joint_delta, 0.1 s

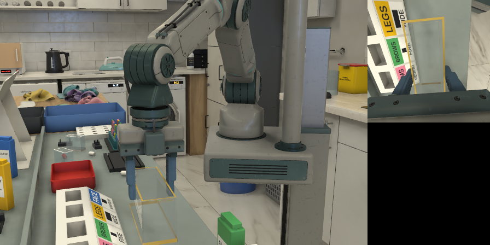R joints -82 48 -16 69 13 64 134, 242 613 114, 1 1 -100, -93 -37 -1, 58. Torso joints 538. Base. Camera 110 1258 381, 11 -97 -21, -99 -11 -1

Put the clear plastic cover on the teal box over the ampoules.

R499486498490496524503495 B500500500
